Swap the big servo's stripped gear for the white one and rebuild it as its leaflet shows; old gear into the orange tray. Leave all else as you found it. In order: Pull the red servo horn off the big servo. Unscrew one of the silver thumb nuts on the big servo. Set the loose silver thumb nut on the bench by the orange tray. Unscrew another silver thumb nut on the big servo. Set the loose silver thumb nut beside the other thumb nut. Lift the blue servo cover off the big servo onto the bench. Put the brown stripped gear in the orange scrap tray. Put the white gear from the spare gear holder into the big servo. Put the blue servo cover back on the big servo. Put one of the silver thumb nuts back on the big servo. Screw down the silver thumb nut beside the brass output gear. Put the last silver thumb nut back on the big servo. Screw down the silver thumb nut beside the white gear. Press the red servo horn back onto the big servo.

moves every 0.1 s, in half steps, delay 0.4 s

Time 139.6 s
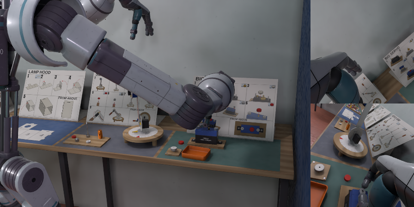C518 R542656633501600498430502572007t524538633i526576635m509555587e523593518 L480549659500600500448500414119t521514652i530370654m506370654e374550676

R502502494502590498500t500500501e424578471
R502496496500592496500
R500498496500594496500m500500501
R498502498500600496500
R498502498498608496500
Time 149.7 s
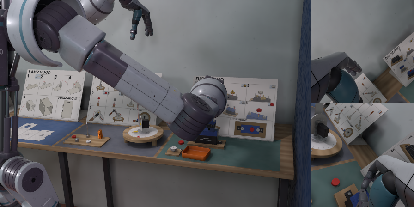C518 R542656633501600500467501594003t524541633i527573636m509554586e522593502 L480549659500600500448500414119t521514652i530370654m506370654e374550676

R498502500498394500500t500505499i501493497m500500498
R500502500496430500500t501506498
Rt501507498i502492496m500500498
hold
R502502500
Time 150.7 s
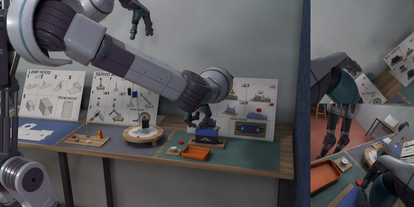C518 R541656633500600500400500501002t524541633i528573636m509555582e524586539 L480549659500600500448500414119t521514652i530370654m506370654e374550676

R506502496500610500500t500498500i500502500e507522378
R506500494502612500500t500496500i500504500
R504496496504606500500t500497500i499505500
R500500496504600502500t500499500
R498500500504596502500m500500503e475534410
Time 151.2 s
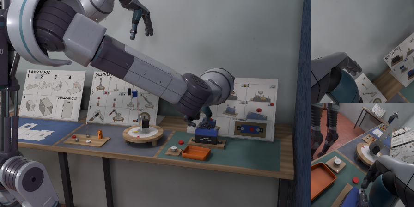C518 R542656633501600499405501530004t524540633i527574636m509555582e524588530 L480549660500600500448500414119t521514652i530370654m506370654e374550676

R500500500504592500500m500499506e443572433
R498502498502590498500m500500507e411606457
R502498496502592498500m500500506e406600475
R502500494500592498500m500500504
R502500494500596496500e420574511
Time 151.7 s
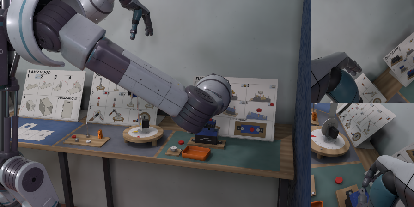C518 R543656633500600498467501594009t524537633i526579636m509555583e523592503 L480549659500600500448500414119t521514652i530370654m506370654e374550676

R498502496498602496500m500500501
R496504498498608496500
R498498500496612496500m500500501
R496500498496614496500
R494502498494616496500
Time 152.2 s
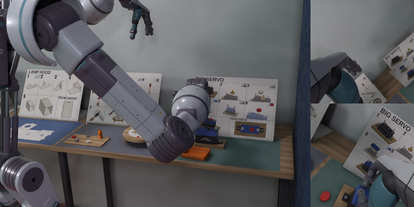C518 R543656632498600500545501589009t524537633i526579636m509554592e503614498 L480549659500600500448500414119t521514652i530370654m506370654e374550676

R494502500494616496500e428522635
R492502502494614496500
R492502502494590496500e471490606
R494502504494546498500e497488556
R500500500494514498500
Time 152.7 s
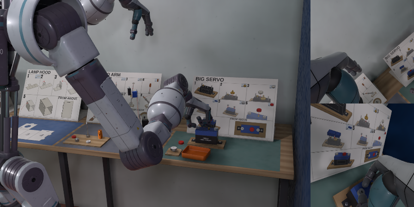C518 R542656631498600502599502512009t524537633i526579636m509554593e479631520 L480549659500600500448500414119t521514652i530370654m506370654e374550676

hold
hold
Rt500503500i500496499
R500500502500500500500t500504501i501494500
hold
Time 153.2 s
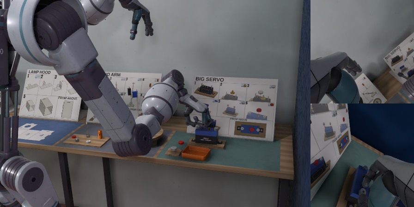C518 R541657631500600501588501453009t524537633i526579636m509554593e472630541 L480549659500600500448500414119t521514652i530370654m506370654e374550676

Rt500499500i501495500
Rt500500499i500498499
Rt500502498i500497498m500500498
R502502500500476500500m500500496
R504502500500434500500t501504499i501497499
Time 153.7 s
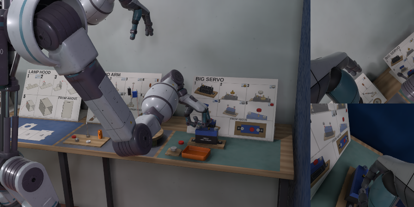C518 R541657631500600500588500452004t524540634i527574636m509554593e472630541 L480549659500600500448500414119t521514652i530370654m506370654e374550676

R504502498502400500500m500500497e554498377
R504502498502388502500m500500498
R506502498502386502500i500497499
R504504500504386502500m500500499e584452377
R504504500504388504500
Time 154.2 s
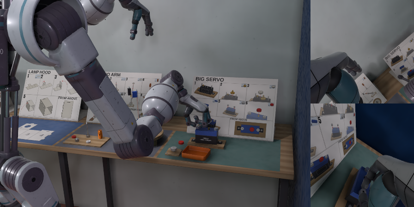C518 R542657631500600499596500471003t524540632i527573635m509554589e474631535 L480549659500600500448500414119t521514652i530370654m506370654e374550676

R504504500504390504500
R504504500504394504500
R504504502504404504500
R502504502504410506500
R502504502504414506500
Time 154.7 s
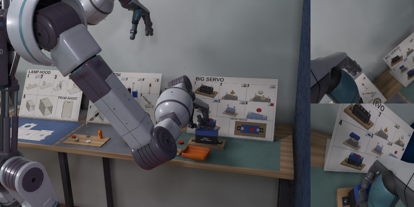C518 R542656632501600498576500565003t525541633i527573635m509554587e495621505 L480549659500600500448500414119t521514652i530370654m506370654e374550676

R502502502502414504500e552444525
R500502502502414504500e557436541
R500504502500412504500e549444559
R502504502500408504500
R500504502500400502500
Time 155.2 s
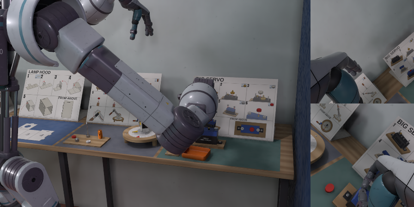C518 R542656632501600499501501600003t525541633i527573635m509554587e514603498 L480549659500600500448500414119t521514652i530370654m506370654e374550676

R498502502500392502500
R496502502498388502500t499502500i501495498
R496502502498388502500
R498502502496418500500
R500502502496460500500
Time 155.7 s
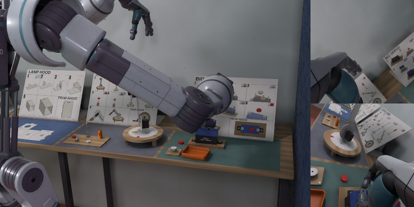C518 R542656633501600501428500570002t525541632i527574636m509554587e523593514 L480549659500600500448500414119t521514652i530370654m506370654e374550676

hold
hold
R500500500i501496498
R500498500498508500500t499501500i500498499
R502498500498546500500t500500499i500501500
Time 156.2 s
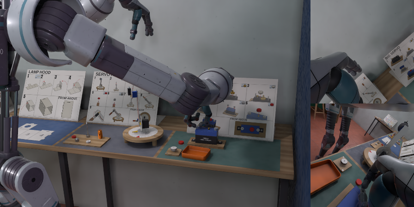C518 R541656633500600501400500501003t525541633i527573635m509554587e523588538 L480549659500600500448500414119t521514652i530370654m506370654e374550676

R504500500500588500500t501499500e507520406
R506502496500610500500t501499500
R506500496502614500500t501498500i500502500
R504500496502608500500t500497500i500503500
R502500498504602500500i499504500e485522392
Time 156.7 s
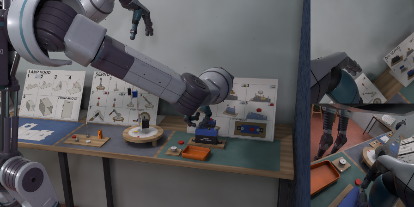C518 R541656633500600500400500506003t524541633i527573635m509554587e523589536 L480549659500600500448500414119t521514652i530370654m506370654e374550676

R500500500504596500500i499504500e457552415
R500500498504594500500t499500500m500500503e423588439
R500502494502594498500i500501500m500500504e402608465
R502500494500594496500m500500504e406594481
R502500494500594496500
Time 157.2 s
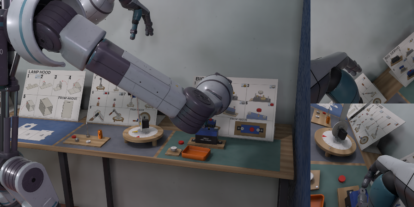C518 R543656633500600498453502588008t525538633i527577635m509554587e522594507 L480549659500600500448500414119t521514652i530370654m506370654e374550676

R502498498500598496500m500500502e414570519
R498502496498604496500
R496504498498610496500
R496504498496614496500
R494504500496616496500
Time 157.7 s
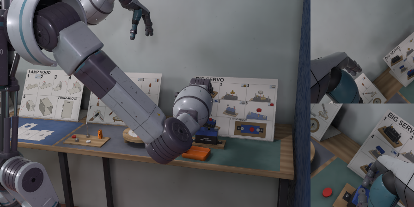C518 R543656632498600500533500594009t524538633i526579635m509554592e502615499 L480549659500600500448500414119t521514652i530370654m506370654e374550676

R494506500494616496500e418530629
R492508500494590496500
R496504502494548496500
hold
R500498498
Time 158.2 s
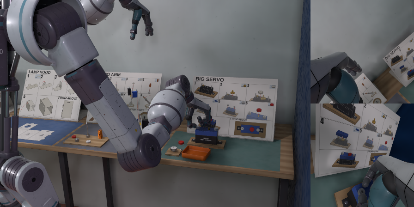C518 R543656631498600502596501526009t524538633i526579635m509554593e477632518 L480549659500600500448500414119t521514652i530370654m506370654e374550676

hold
Rt500503500i500496500
Rt500504500i501495500
Ri501495500
Rt500498500i501495500
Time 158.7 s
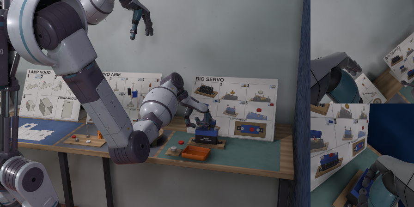C518 R542657631500600501599500485009t524538633i526579635m509554593e470633532 L480549659500600500448500414119t521514652i530370654m506370654e374550676

Rt500500499i500499499
Rt501503499i500497498m500500497
Rt501506498i501496497m500499496
Rm500499496
R502500502500474500500t501506498i501494498m500500496
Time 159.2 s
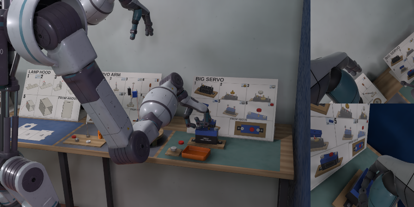C518 R542657631500600500599500485004t524540633i527575636m509554593e470633532 L480549659500600500448500414119t521514652i530370654m506370654e374550676

R506500502502428500500m500500496
R506500502502392502500m500500496e575478377
R506502500502378502500m500500496
R506502500504380502500
R504502502504386504500m500500496
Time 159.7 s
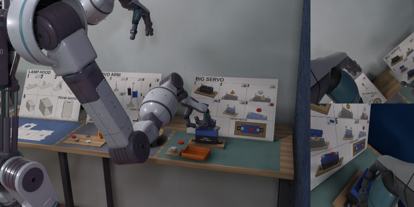C518 R542657631500600500600500491003t524541632i527574635m509554588e471633530 L480549659500600500448500414119t521514652i530370654m506370654e374550676

R502502502504394504500
R502500502504402504500
R502500502504406506500m500502498
R500500502504408506500
R500500504502410504500
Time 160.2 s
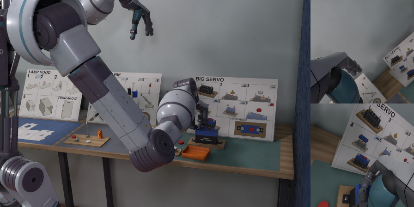C518 R543657632501600498561501579003t525541632i527573635m509554582e493622504 L480549659500600500448500414119t521514652i530370654m506370654e374550676

R500502504502410504500
R498500504500404504500
R498500504500400504500
R496500502500394502500
R496500502500386502500
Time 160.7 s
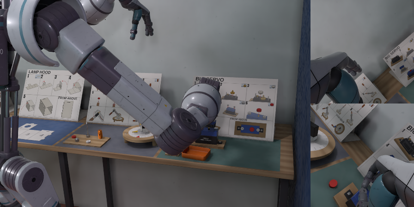C518 R542657632501600500482501598004t525541632i527573635m509556579e512606502 L480549659500600500448500414119t521514652i530370654m506370654e374550676

R496498502498402502500
R498492502496444502500e513466566
R500490500e512476522
R500486500
R500484498
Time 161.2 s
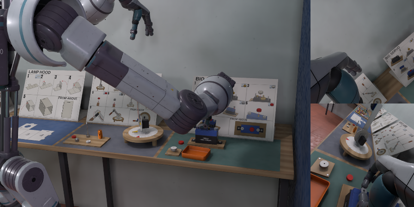C518 R542658633501600502411500546004t525541632i527574635m509556579e519597525 L480549659500600500448500414119t521514652i530370654m506370654e374550676

R500478500
R500480500
R500488502
hold
hold
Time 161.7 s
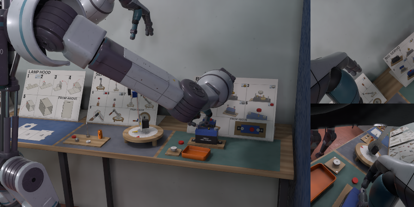C518 R542655633500600500403500523004t525541633i527573635m509556579e521592533 L480549659500600500448500414119t521514652i530370654m506370654e374550676

hold
R512494480500520500500
R523490458500544500500
R533492442500576500500
R533498440500600500500
R531500442502608500500
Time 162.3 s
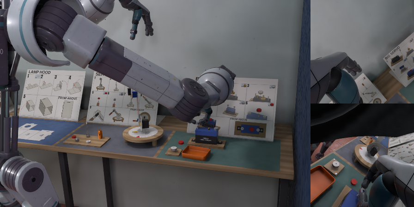C518 R542652633500600500403500523004t525541633i527573635m509556579e522592533 L480549659500600500448500414119t521514652i530370654m506370654e374550676

R527500450502606500500
R523500456502600500500
R521500458502592500500
R521500454504586498500e467510406
R533500434502578498500e459516410
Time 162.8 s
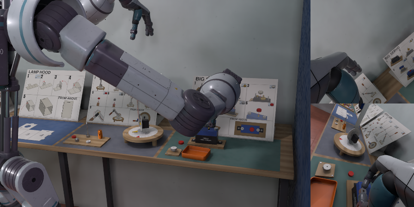C518 R549651620500600498439501579004t525541633i527573635m509556579e522594502 L480549659500600500448500414119t521514652i530370654m506370654e374550676

R541508414502566498500e461506412
R545524413502540498500
R535552428500516498500
R521584458
R508598486
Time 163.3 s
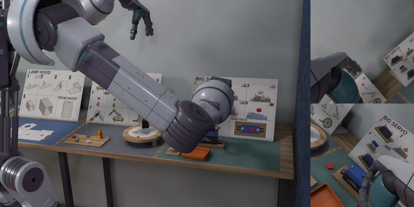C518 R555651608499600499514501599004t525541633i527573635m509556579e516594476 L480549659500600500448500414119t521514652i530370654m506370654e374550676

R500592500
R498570502
R498544500
R498528498
R500512500
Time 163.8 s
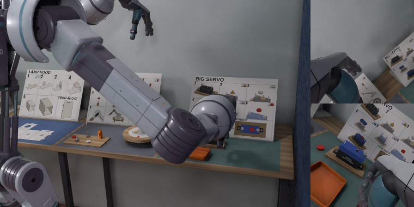C518 R562666594499600500532500595004t525541633i527573635m509556579e510596466 L480549659500600500448500414119t521514652i530370654m506370654e374550676

R500506500
hold
hold
R500502500t500504499i501496498
Rt500501499i500498499
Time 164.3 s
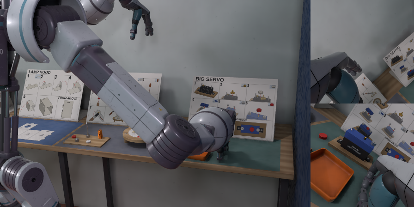C518 R562677594500600500532500595004t525541632i527573635m509556579e507601469 L480549659500600500448500414119t521514652i530370654m506370654e374550676

Rt500499500i500501500
hold
Rt500499500i500501500
Rt500499500i500501500
Rt500497500i499504500
Rt500492502i498509500m500499504
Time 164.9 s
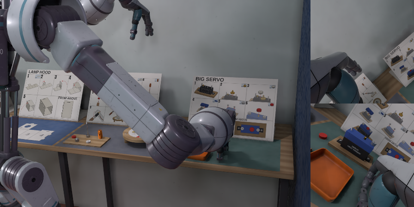C518 R562677594500600500532500595004t524540632i527573635m509556579e507601469 L480549659500600500448500414119t521514652i530370654m506370654e374550676

Rt500493500i498510500m500500507
Rt500497500i499509501m500500507
R500498500t500501500m500500508
R500488500m499499506
R500472500500506500500m499499505
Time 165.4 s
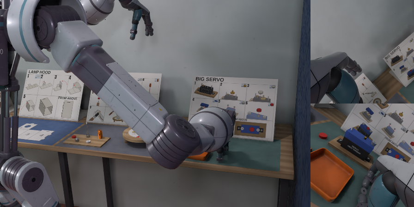C518 R562677594500600500532500595011t524536633i526578634m509555580e507601469 L480549659500600500448500414119t521514652i530370654m506370654e374550676

R502450500500520500500i500498500
R500436498498538500500i500496500m500500502
R498428498498562500500e460540500
R498428500498580500500e444566523
R498434508498588498500
